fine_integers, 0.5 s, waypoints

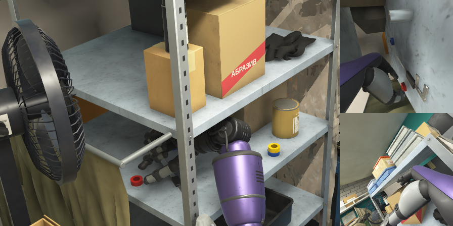R 470 0 581, 18 98 -2, 89 -15 43, 168, tips 26 -18 216, 37 182 218, 7 183 219, -22 184 213, -49 181 180. L 926 369 37, 58 64 -51, -74 67 0, 32, tips 26 -41 218, 27 -123 220, 11 -76 130, -18 -70 116, -37 -69 104. Camera -22 1513 1040, 52 -71 -47, -83 -55 -8
46956,-17,58071,-11424,-14924,-16352,16800,2617,-1849,21619,3687,18234,21832,694,18310,21930,-2192,18379,21282,-4908,18072,18004,92612,36935,3688,-8750,19636,4936,3222,2640,-4117,21770,2655,-12331,21952,1080,-7585,12961,-1780,-7033,11595,-3702,-6858,10448

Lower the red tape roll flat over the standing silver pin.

46956,-10,58066,-11418,-14928,-16356,16800,2613,-1849,21619,3689,18233,21832,691,18310,21930,-2195,18379,21282,-4910,18071,18004,94549,39101,2149,-8750,19635,4936,3199,2640,-4140,21773,2577,-12286,21937,1059,-7617,13010,-1796,-7025,11596,-3628,-6868,10464
